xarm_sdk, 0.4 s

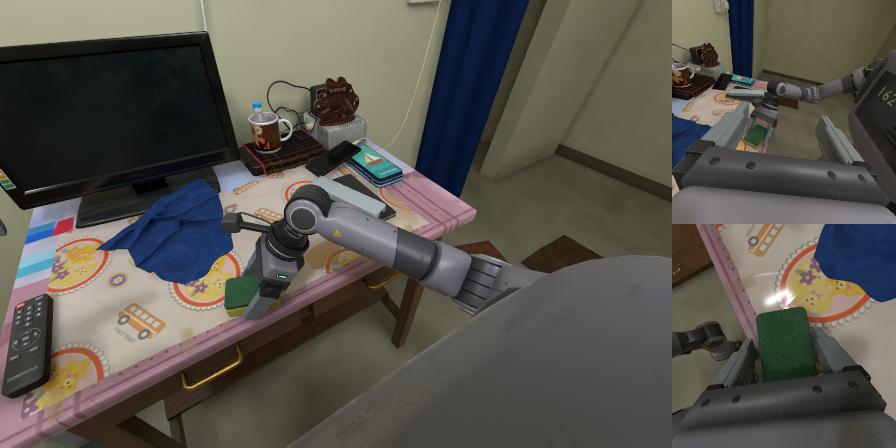R 470 -73 24, 17 53 -83, 95 -31 1, 80. L 398 121 302, 5 -98 -19, -100 -6 2, 94. Camera 129 -44 470, 63 -39 -67, -52 -85 0
right.set_servo_cartesian([470.2, -72.5, 24.0, 179.6, -33.7, 72.4])
right.set_gripper_position(725)
left.set_servo_cartesian([397.5, 120.8, 302.3, 174.4, -79.1, -81.3])
left.set_gripper_position(850)

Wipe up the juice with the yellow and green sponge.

right.set_servo_cartesian([470.2, -72.6, 24.1, 179.6, -33.8, 72.4])
right.set_gripper_position(427)
left.set_servo_cartesian([397.5, 120.7, 302.3, 174.4, -79.1, -81.3])
